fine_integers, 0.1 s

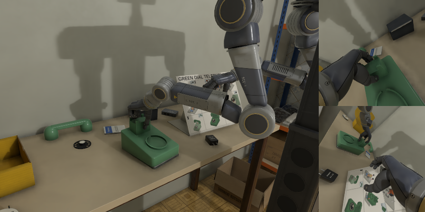R 331 -41 192, 30 20 -93, 36 88 30, 63, tips 14 7 125, 24 85 125, 6 86 126, -9 40 66, -21 39 59. L 402 310 111, 17 -1 -99, -97 -15 -17, 43, tips 15 -17 124, 24 -75 125, 7 -76 125, -10 -43 56, -22 -42 51. Base. Camera -301 748 489, 75 -57 -34, -59 -81 5
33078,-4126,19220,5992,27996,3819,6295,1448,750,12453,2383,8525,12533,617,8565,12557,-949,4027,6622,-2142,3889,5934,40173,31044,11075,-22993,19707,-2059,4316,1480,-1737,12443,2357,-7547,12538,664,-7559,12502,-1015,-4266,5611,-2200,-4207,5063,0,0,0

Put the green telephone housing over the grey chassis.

33030,-4125,19240,5991,27993,3817,6339,1453,743,12453,2382,8622,12529,615,8579,12560,-951,4030,6635,-2066,3953,5959,39774,30982,11055,-22968,19715,-2022,2837,1720,-5047,11545,2256,-6004,12238,607,-5963,12070,-1047,-4207,5570,-2161,-4211,5047,0,-1,1
